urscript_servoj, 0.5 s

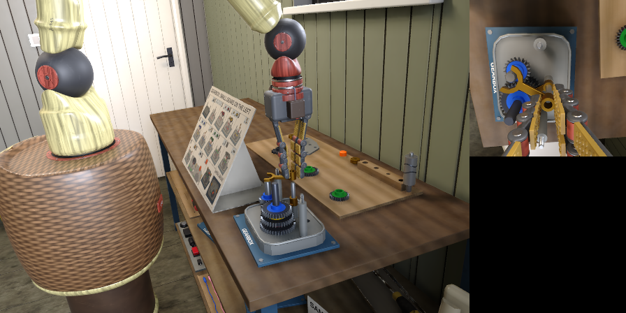R joints 16 13 36 93 -1 38 59, 547 -152 159, 0 -1 -100, 97 25 0, 15. Torso joints 252. Base. Camera 428 -911 494, -1 93 -36, 99 -3 -10
servoj([0.2851, 0.2182, 0.6335, 1.6233, -0.0098, 0.6578, 1.0377])
rq_move(226)
set_torso([0.252])
set_base([0.000, 0.000, 0.0000])

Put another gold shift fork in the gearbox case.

servoj([0.2856, 0.2412, 0.6447, 1.6143, 0.0032, 0.6366, 0.9980])
rq_move(240)
set_base([0.000, 0.000, 0.0001])
